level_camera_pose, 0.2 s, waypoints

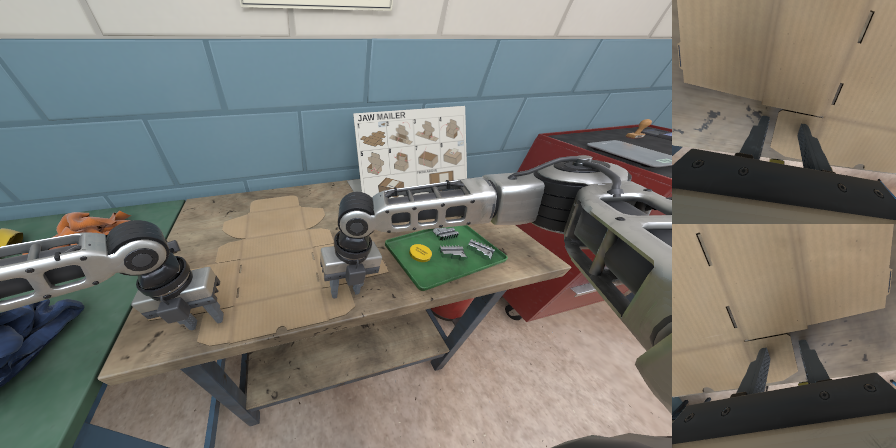R 21 432 295, -7 100 -1, 97 7 24, 41. L -263 432 227, 7 100 2, 97 -7 24, 41. Base. Head -13 39. Camera 446, 0 63 77, 100 0 0
R505608324493600499597507524041 L434608307507600502597493524041 B500500500 E500500

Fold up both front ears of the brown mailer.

R503608323492600498597508524040 L437608307508600502597491524040 E501500
